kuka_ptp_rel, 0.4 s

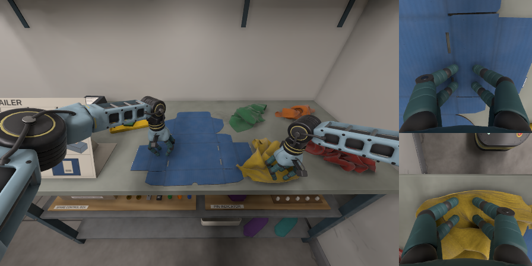R joints 109 59 -123 100 -83 72 126, 477 -305 835, 0 0 -100, -2 100 0, 23, tips 19 -20 131, 19 20 131, -19 21 131, -19 -20 131. L joints 100 20 -121 60 -67 72 124, 592 161 838, 0 0 -100, -1 100 0, 23, tips 19 20 131, 19 -20 131, -19 -22 131, -19 19 131. Torso joints 621. Base. Camera 135 -2 1330, 76 0 -65, 0 -100 0

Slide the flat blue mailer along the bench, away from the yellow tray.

R: PTP_REL {A1 0.00, A2 1.25, A3 -0.04, A4 -0.61, A5 -0.12, A6 0.29, A7 -1.73}
R: GRIP(27.3)
R: SET_middle({middle_x 0.0, middle_y -0.3, middle_z 1.6})
L: PTP_REL {A1 0.14, A2 1.73, A3 -0.14, A4 0.47, A5 -0.22, A6 0.00, A7 -1.25}
L: GRIP(26.1)
L: SET_thumb({thumb_x 0.0, thumb_y -2.3, thumb_z -0.1})
L: SET_index({index_x 0.0, index_y 1.6, index_z -0.1})
L: SET_middle({middle_x 0.0, middle_y -3.2, middle_z 0.6})
L: SET_ring({ring_x 0.0, ring_y -2.4, ring_z -0.2})
